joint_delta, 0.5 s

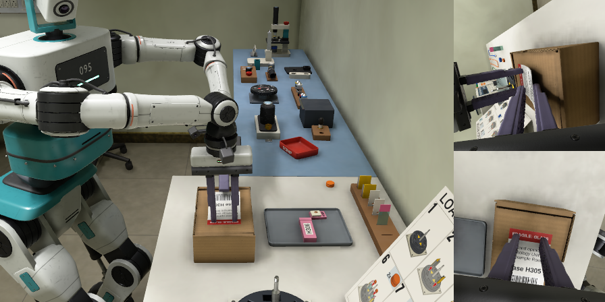R joints 100 19 -107 72 -77 78 -60, 557 -103 86, 3 1 -100, -93 -36 -4, 36. L joints 85 42 -107 102 -56 10 -136, 525 -19 100, 32 -84 -44, -15 41 -90, 15. Torso joints 299. Base. Camera 870 -923 680, -31 84 -44, 94 35 0

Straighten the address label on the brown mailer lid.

R497501499501498496500500 L489532516518500516487500 B500500500
